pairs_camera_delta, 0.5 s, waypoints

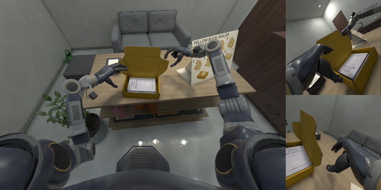R 174 -227 633, -53 46 71, -51 -84 17, 56, tips 15 10 124, 23 81 125, 6 82 125, -10 40 67, -22 39 59. L -130 -100 555, 53 9 85, -51 83 23, 96, tips 15 13 122, 21 -107 123, 4 -108 124, -13 -108 120, -28 -105 102. Base. Head 0 54. Camera 552, 0 -58 -82

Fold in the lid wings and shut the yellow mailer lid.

R: position x=-41 y=+2 z=+6 rotation rx=-4.4 ry=+0.4 rz=+0.0 grip=-5 thumb thumb_x=-1 thumb_y=+3 thumb_z=+0 index index_x=+0 index_y=+0 index_z=+0 middle middle_x=+1 middle_y=-2 middle_z=+0 ring ring_x=+0 ring_y=+0 ring_z=-1 little little_x=+0 little_y=+0 little_z=+1 | L: position x=+98 y=+6 z=+18 rotation rx=+5.9 ry=-0.7 rz=-1.9 thumb thumb_x=+0 thumb_y=+14 thumb_z=-7 index index_x=+0 index_y=-15 index_z=-9 middle middle_x=+0 middle_y=-15 middle_z=-9 ring ring_x=+0 ring_y=-15 ring_z=-9 little little_x=-1 little_y=-15 little_z=-11 | base forward=+0 left=+0 turn_left=+0.0
